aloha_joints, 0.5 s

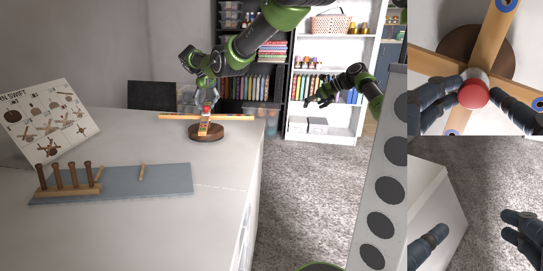R joints 31 -16 126 51 -82 63, 482 -330 145, 68 -18 -71, -26 -97 0, 59, tips 0 -39 145, 12 37 146, -12 37 146. L joints -5 51 42 39 -101 81, 720 101 145, 0 1 -100, -31 -95 -1, 30, tips 0 24 144, 12 -22 146, -12 -25 147. Torso joints 588. Base. Camera -390 728 511, 81 -45 -37, -49 -87 -1
[-0.081, 0.897, 0.728, 0.684, -1.761, 1.417, 0.24, 0.000, 0.024, 0.144, 0.012, -0.022, 0.146, -0.012, -0.025, 0.147, 0.538, -0.285, 2.202, 0.888, -1.426, 1.092, 0.47, 0.000, -0.039, 0.145, 0.012, 0.037, 0.146, -0.012, 0.037, 0.146, 0.588, 0.000, 0.000, 0.000]

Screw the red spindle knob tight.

[-0.125, 0.620, 1.231, 0.362, -1.249, 2.582, 0.25, 0.000, 0.025, 0.144, 0.012, -0.023, 0.146, -0.012, -0.025, 0.147, 0.538, -0.285, 2.200, 0.889, -1.425, 1.091, 0.48, 0.000, -0.039, 0.145, 0.012, 0.038, 0.146, -0.012, 0.038, 0.146, 0.588, 0.000, 0.000, -0.001]
